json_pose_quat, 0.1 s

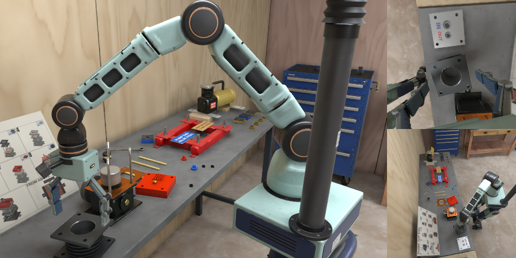R 396 405 102, 1 0 -100, 91 41 1, 127. Base. Camera -294 757 605, 62 -70 -34, -74 -67 2
{"arm": {"position": [0.396, 0.405, 0.102], "rotation": [0.005, 0.545, 0.838, 0.004], "gripper": 0.127}, "base": [0.000, 0.000, 0.000]}

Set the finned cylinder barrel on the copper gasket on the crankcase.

{"arm": {"position": [0.396, 0.403, 0.090], "rotation": [0.002, 0.549, 0.836, 0.001]}}
